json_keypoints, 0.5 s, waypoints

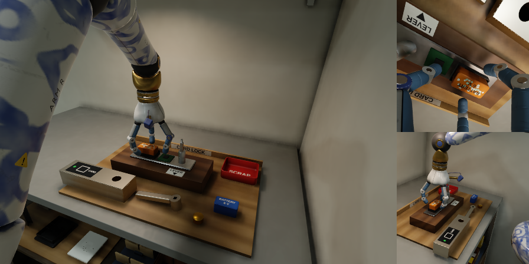R 582 49 90, 0 0 -100, 15 99 0, 74, tips 0 -46 147, 39 22 147, -39 22 147. Camera 56 -186 411, 89 15 -43, 19 -98 4
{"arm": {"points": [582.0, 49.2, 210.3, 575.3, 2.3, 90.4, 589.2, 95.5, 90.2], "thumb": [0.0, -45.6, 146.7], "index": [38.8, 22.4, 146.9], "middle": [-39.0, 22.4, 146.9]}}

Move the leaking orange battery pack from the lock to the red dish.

{"arm": {"points": [581.9, 49.3, 207.1, 578.6, 24.6, 87.1, 585.9, 73.5, 87.1], "thumb": [0.0, -22.0, 146.8], "index": [18.4, 10.6, 147.0], "middle": [-18.6, 10.5, 147.0]}}
